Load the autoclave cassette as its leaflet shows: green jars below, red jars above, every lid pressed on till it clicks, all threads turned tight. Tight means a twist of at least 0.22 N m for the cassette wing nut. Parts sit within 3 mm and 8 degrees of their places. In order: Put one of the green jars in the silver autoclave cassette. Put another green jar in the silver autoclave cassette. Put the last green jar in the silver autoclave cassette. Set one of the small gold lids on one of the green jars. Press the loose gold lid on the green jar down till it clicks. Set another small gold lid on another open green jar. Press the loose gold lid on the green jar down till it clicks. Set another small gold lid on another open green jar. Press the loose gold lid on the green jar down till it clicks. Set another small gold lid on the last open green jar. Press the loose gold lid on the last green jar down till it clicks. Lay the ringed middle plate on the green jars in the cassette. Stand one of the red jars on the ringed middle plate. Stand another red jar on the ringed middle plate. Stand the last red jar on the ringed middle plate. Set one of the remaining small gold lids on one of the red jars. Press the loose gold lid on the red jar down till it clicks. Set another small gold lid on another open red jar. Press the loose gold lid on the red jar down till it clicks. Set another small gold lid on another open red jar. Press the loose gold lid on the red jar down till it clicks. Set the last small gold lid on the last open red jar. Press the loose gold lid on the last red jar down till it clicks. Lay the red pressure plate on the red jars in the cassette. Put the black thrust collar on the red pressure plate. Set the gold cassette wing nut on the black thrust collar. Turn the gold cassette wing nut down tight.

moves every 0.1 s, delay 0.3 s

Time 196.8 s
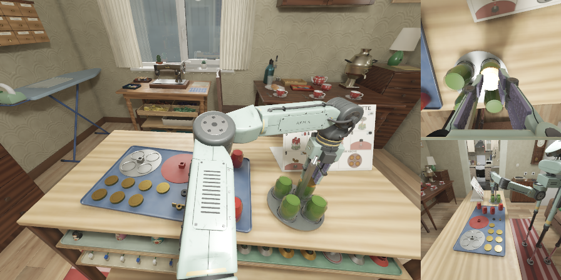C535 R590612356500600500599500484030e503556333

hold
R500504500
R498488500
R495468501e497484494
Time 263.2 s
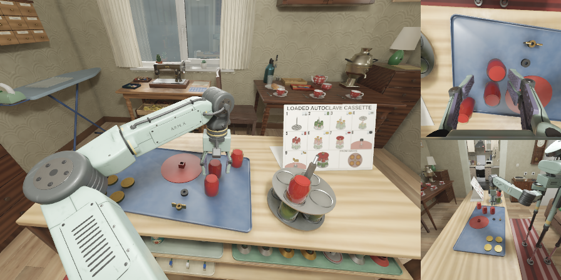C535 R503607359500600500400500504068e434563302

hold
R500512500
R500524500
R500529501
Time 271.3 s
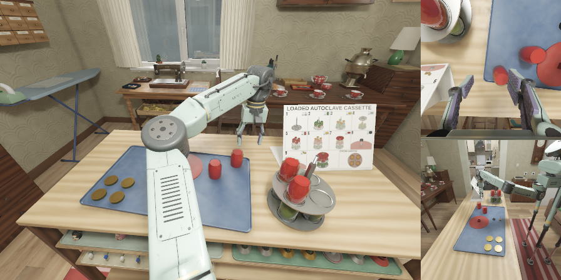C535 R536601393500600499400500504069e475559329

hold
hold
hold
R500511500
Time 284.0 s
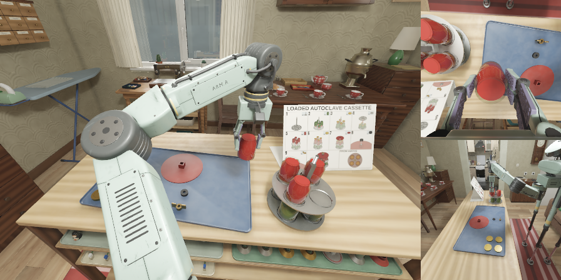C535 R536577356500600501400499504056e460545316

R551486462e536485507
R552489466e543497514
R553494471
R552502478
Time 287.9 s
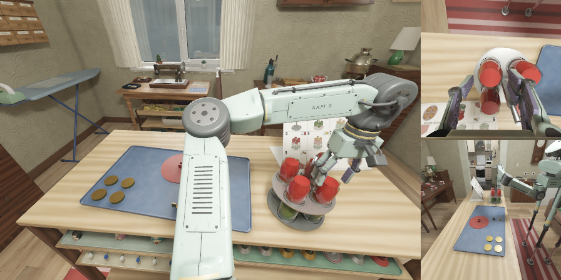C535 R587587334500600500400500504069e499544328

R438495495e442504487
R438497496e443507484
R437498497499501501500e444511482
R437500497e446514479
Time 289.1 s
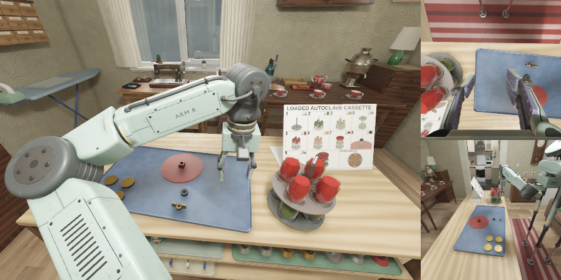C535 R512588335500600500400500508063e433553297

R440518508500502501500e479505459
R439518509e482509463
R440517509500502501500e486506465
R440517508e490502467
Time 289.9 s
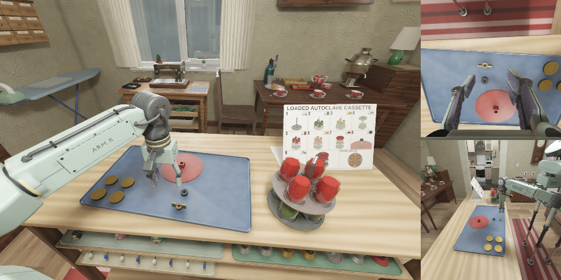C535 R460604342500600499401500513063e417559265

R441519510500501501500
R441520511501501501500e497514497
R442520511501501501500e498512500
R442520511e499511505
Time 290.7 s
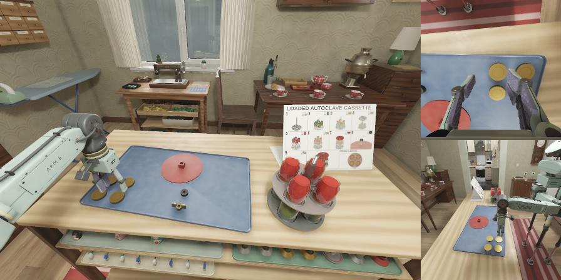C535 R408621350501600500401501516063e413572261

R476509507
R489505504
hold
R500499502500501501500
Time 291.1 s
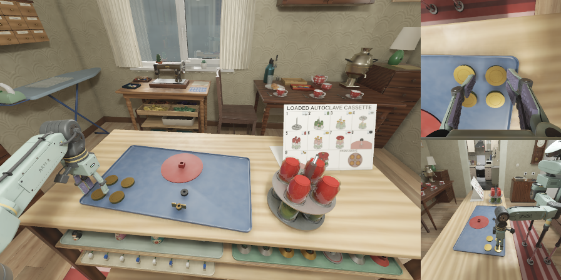C535 R392627353501600500401501516063e414575267

hold
hold
R501507501500500500496
R501513501
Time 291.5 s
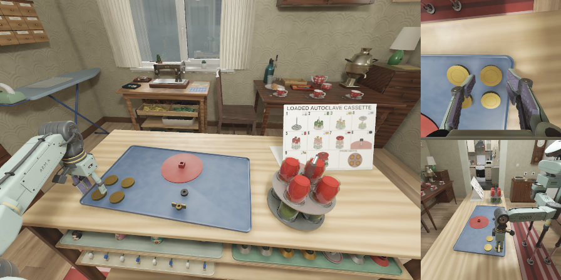C535 R391627354500600500401500517063e414575267

R501515501
R500513500
R500510500
R500507500
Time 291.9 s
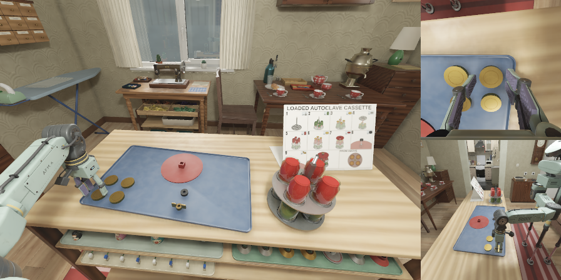C535 R391631354500600500401500517059e414577267

hold
hold
R500500500500499500460
R500500500500500500460
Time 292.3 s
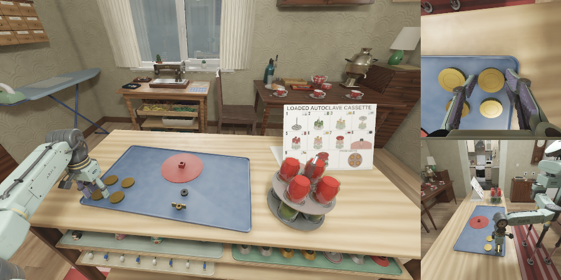C535 R391635354500600500401500517059e414579267

R500500500500500500460
R500500500500500500460
R500500500500500500490
R500500500500500500490
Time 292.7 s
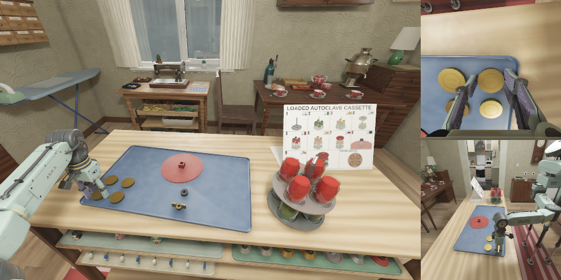C535 R391635354500600500401500517052e414579267

R500500500500500500490
hold
hold
hold
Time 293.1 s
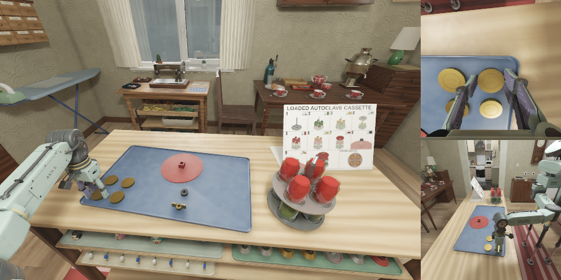C535 R391635354500600500401500517052e414579267

hold
R500489500
R502477500e501486500
R512468498e501481495
R523467496e500483493
R537468495500500500500e500483488
R548470493
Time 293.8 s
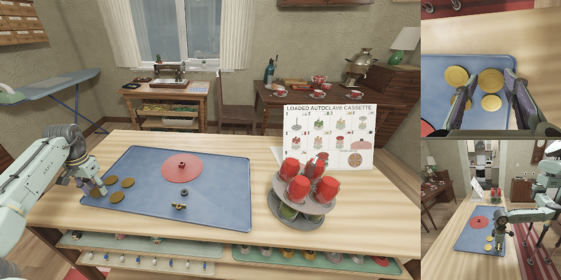C535 R393626354500600500401500517052e414574267

R555473492
R556476492e501488494
R558478492e502486498
R557480492e503486501
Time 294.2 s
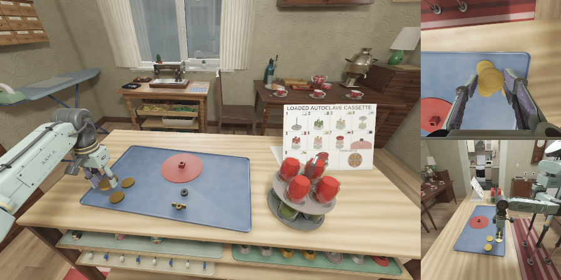C535 R412613351499600500401499517052e414568262

R558482492e504487505
R560483492e505487508
R561483492e506486512
R560484492e507486515
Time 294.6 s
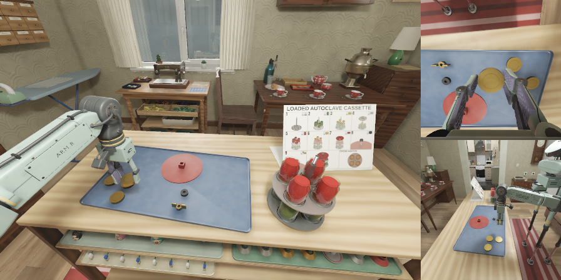C535 R437605348499600500401499517052e415562262

R561485492e509485518
R561487493e512484522
R563488493e514483525
R562489493e517482528
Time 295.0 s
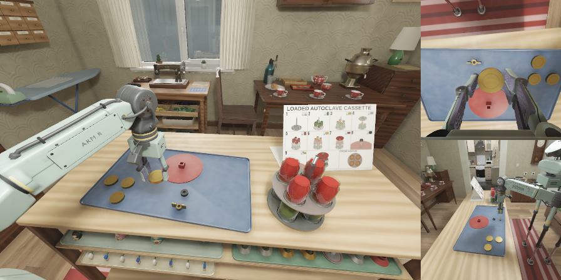C535 R463598344499600500401499517052e419555268

R562490494e519482529
R563490494e522485533
R563490494e524496541
R563490494e528496542
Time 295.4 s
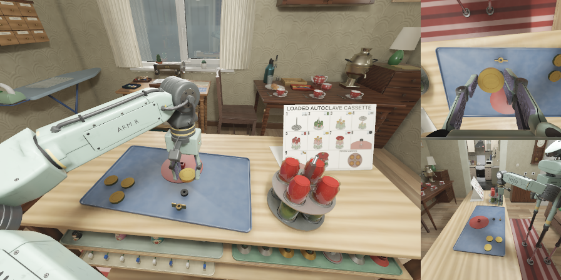C535 R489593341499600500401499517052e426547279

R561490495e531499543
R561489494e536498543
R562490494e541497541
R562489494e546498540
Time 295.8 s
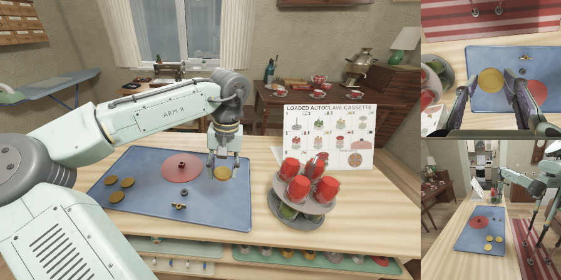C535 R516588339499600500401500517052e438544297

R560489495
R560489495e551496530
R557490495e551501527
R551491495
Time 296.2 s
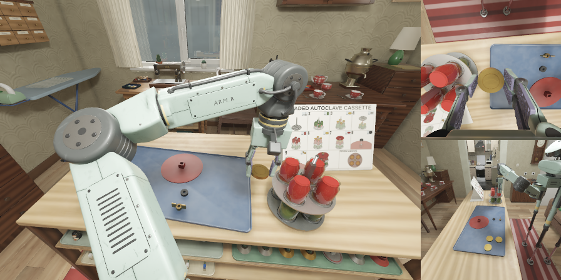C535 R543584336500600499401500517052e458542314

R539493497
R525496498
R512498499
hold
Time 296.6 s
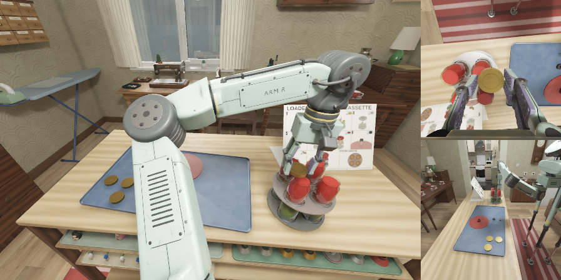C535 R564580334499600499401499517052e478541323

hold
hold
R500508501
R500516501
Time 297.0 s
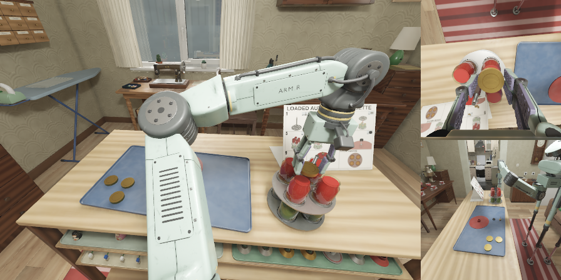C535 R568579334500600500401500517052e481541323

R500519501
R500517500
R500513500
R500510500
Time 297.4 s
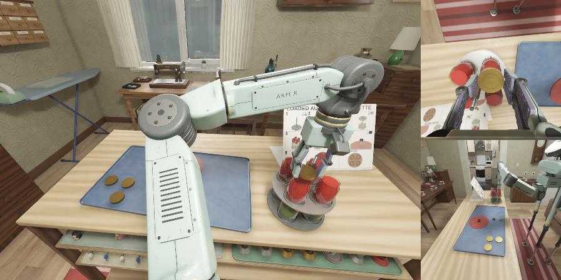C535 R568585334500600500401500517052e480543324

R500507500e498499499
R500504500e499498499
hold
hold
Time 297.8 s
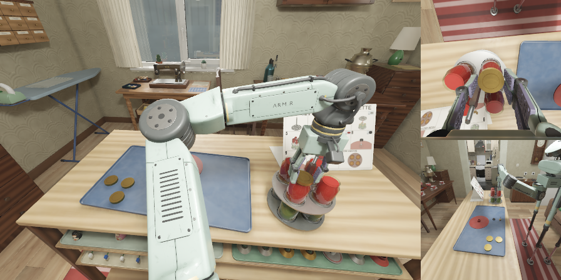C535 R568589334500600500401500517052e479545325

hold
R500500500500500500510
R500500500500500500509
hold
hold
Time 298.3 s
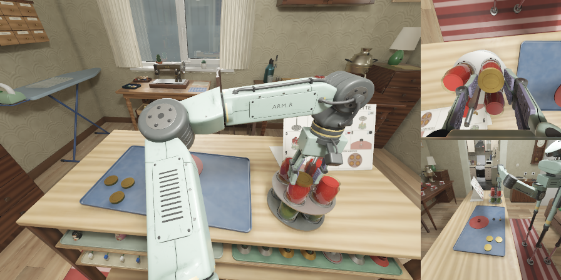C535 R568590334500600500401500517052e479545325

R500498500
R500495500
R500493500
R500494500
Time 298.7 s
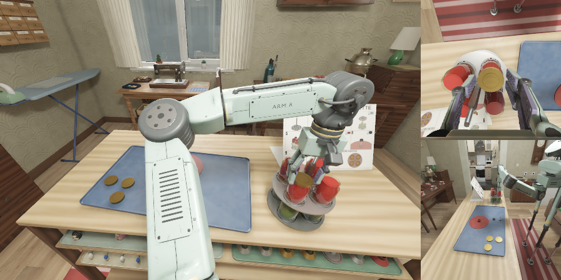C535 R568590334500600500401500517061e479545325

R500496500
hold
hold
R500500500500500500469
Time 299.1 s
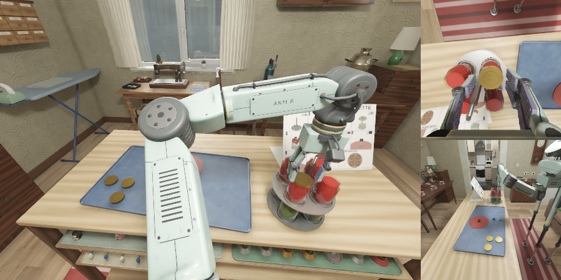C535 R568587334500600500401500517061e479544325

hold
hold
hold
hold
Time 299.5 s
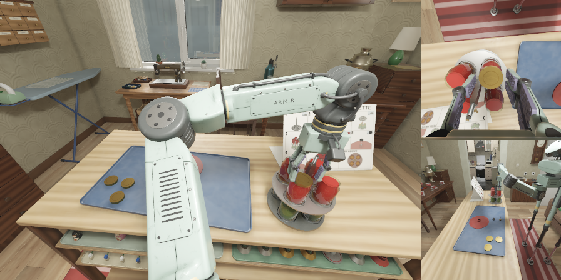C535 R568587334500600500401500517054e480544325

hold
hold
hold
R500504499
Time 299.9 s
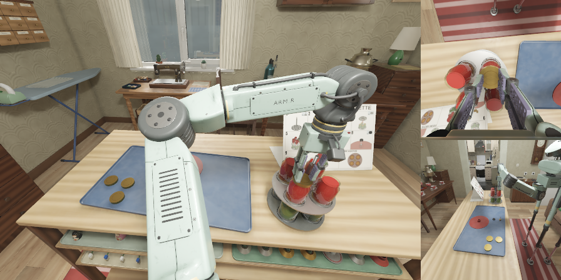C535 R568587334500600500401500517030e480544325

R500507499
R500509500
R500511501
R500515502
R501518502
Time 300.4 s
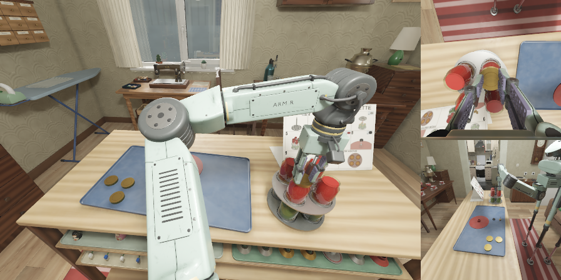C535 R568588334500600500401500517030e479545325

R501519502
hold
R500519502
hold
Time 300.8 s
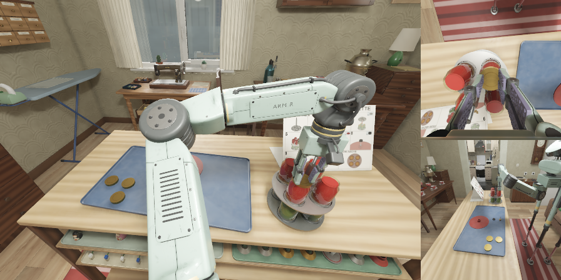C534 R568589335500600501401500517030e480545326

R500516502
R499505501
R498491500e498494496
R492478500e495489493
R484469499500500500533e489488491
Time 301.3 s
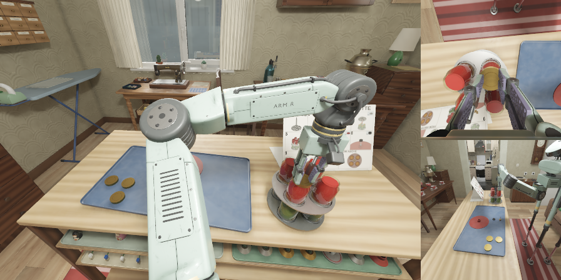C535 R568589334500600500401500517030e480545325

R469475501e476494489
R455485504500500500500e462501486
R444494506e453508483
R440500505e451514481
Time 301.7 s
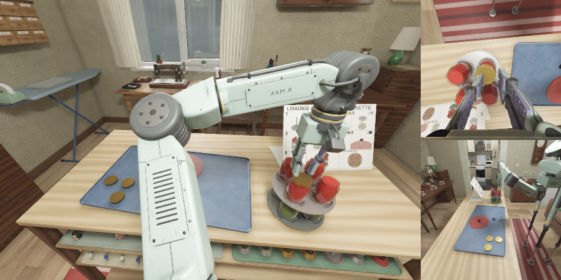C535 R560578334500600500401500517033e474541321

R439506506e451518479
R438511507e452521476
R439515507e454512467
R439518507e456510462
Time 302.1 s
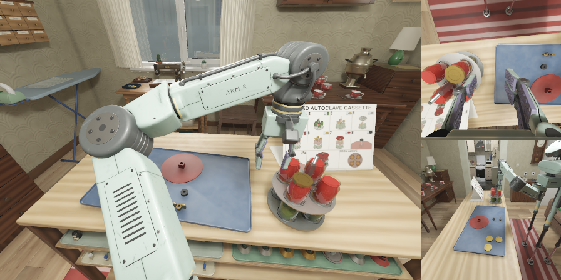C535 R535577336501600500401501517063e453546313

R441521506e461505458
R443524506e466508459
R443525507e471505457
R442527507e474509459
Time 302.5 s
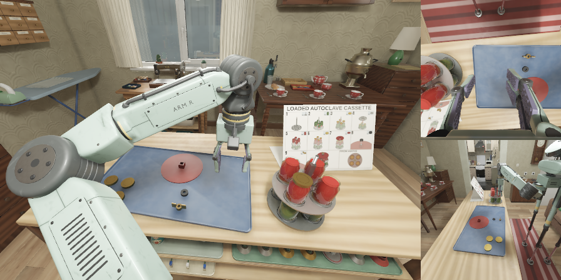C535 R509585339501600500401501517063e434552297

R442527507e477516465
R443527507e481512465
R444526507e486505466
R443525507e488510471
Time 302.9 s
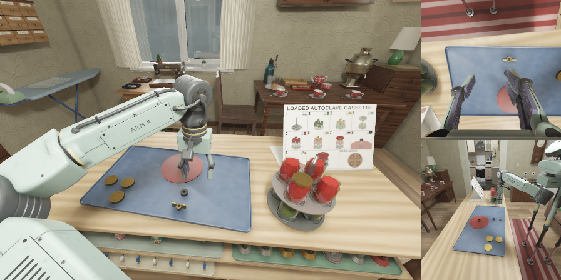C535 R484597342501600500401501517063e422557280

R442524507e489517476
R442524507e490520479
R443524507e492519483
R443523507e494517487
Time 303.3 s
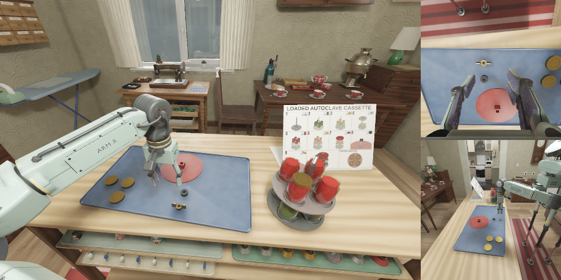C535 R459607345501600500401501517063e417562267

R443523508e496514491
R444523508e497513494
R445522507e498511498
R450520507
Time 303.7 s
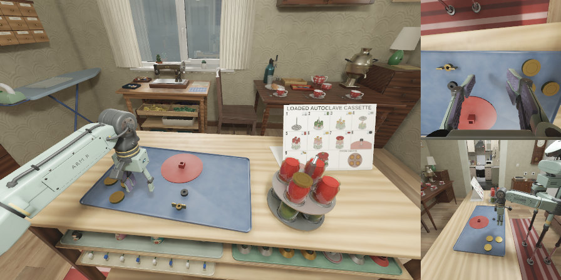C535 R434618348501600500401501517063e414570261

R463514506
R476510504
R488504503
hold
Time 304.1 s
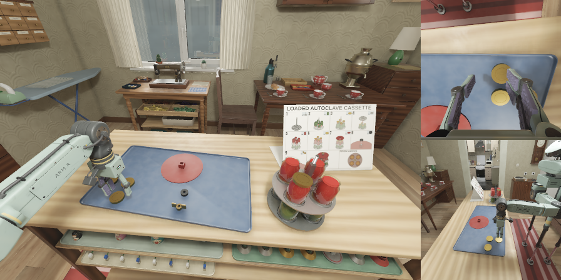C535 R413626350501600500401501517063e413575260

hold
hold
R500506501
R500513501
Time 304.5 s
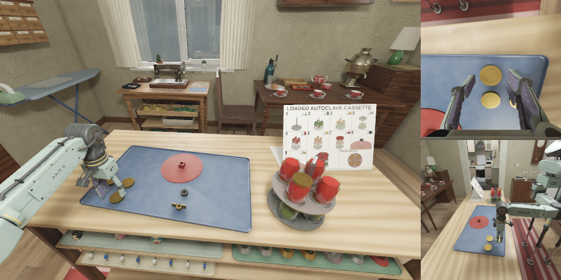C535 R410627351500600500401500517063e413575261

R500515500
R500514500e500503500
R500510500e500501500
R500506500
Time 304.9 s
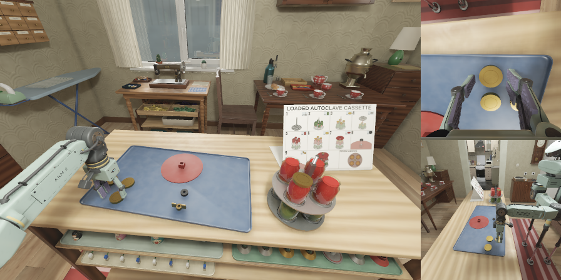C535 R410632351500600500401500517063e413578261

hold
hold
R501500500
R501500500500500500460
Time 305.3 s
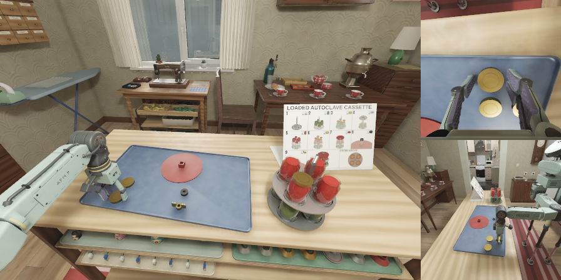C535 R410634351500600500401500517063e413578261

R500500500500500500460
R500500500500500500460
R500500500500500500460
R500500500500500500490
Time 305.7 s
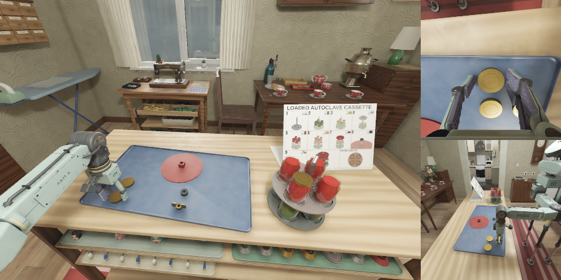C535 R410634351500600500401500517056e413578261

R500500500500500500490
R500500500500500500490
hold
hold
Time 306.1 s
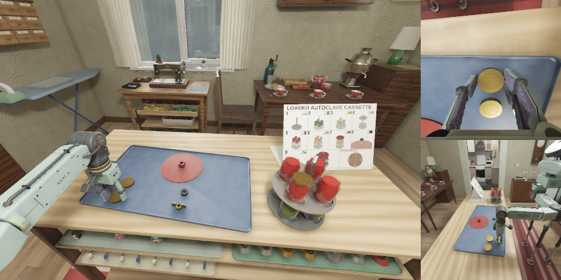C535 R410634351500600500401500517052e413578261

hold
R500489500
R503476500
R513468498
R525467495e501483497
R538467493500499500500e502479498
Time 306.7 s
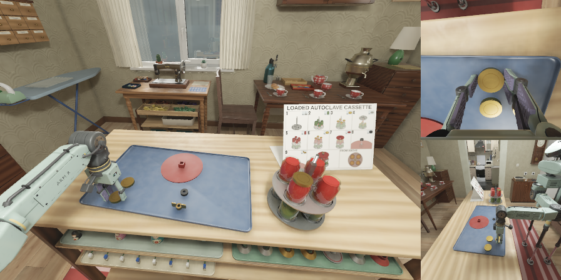C535 R410631351500600500401500516052e413576261

R548469491e502482498
R554471490499499499500e503484502
R556473490e504483505
R559475490499499499500e505483508
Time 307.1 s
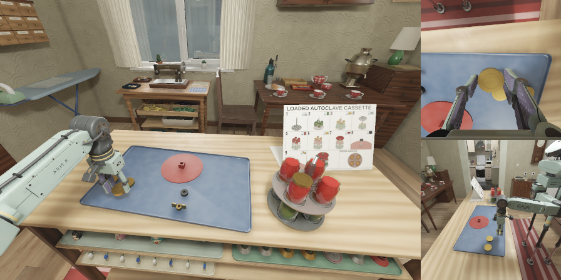C535 R423617349499600501401499516052e414568259

R559476490500498499500e506482510
R560477490e508481514
R560478490499499499500e509481517
R559479490499499499500e511480520
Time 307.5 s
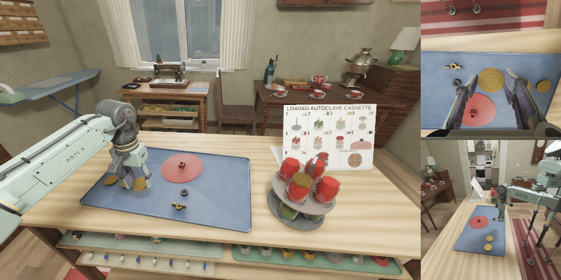C535 R448606344499600500401499514052e416561262

R559480490500498499500e514479522
R561480490e517477524
R560481490500499499500e520476526
R562482490499499499500e522481533
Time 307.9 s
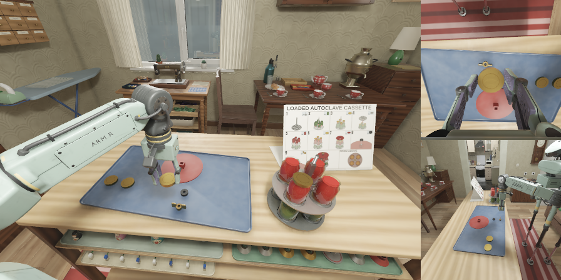C535 R473596340499600500401499512052e421551270

R562484490499498499500e523492540
R562485491e527495543
R563487490500499499500e531496545
R563489490500498499500e536501548
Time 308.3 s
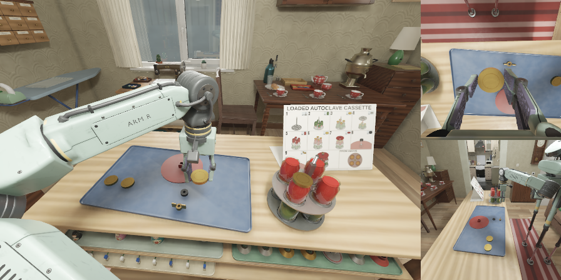C535 R499588335499600500401499510052e430543284

R563491490e541498544
R562493490500499499500e545499541
R562494490500499499500e549496536
R563495493500499499500e554501536
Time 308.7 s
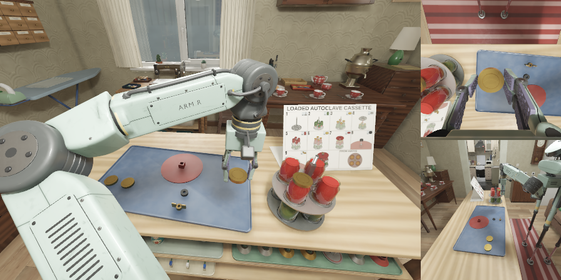C535 R527583331499600500400499507052e447541304

R562495496500499499500e557501531
R563496500501499499500e559502526
R560497504501499499500e559507522
R558499509501499499500
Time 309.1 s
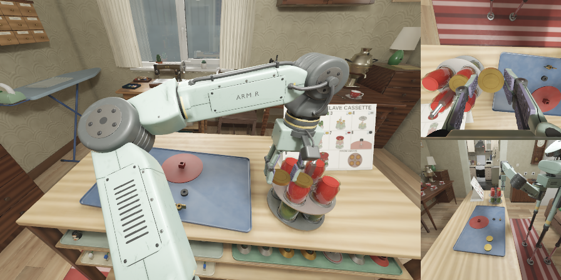C535 R554580327499600499400499506052e471541320

R552501513
R539500513
R524500512
R511500508
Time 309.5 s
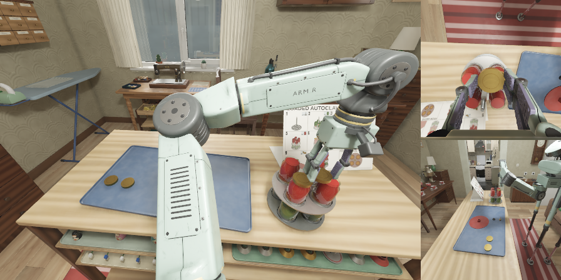C535 R579579329499600499400499504052e495542326

R503501504500499499500
hold
hold
hold
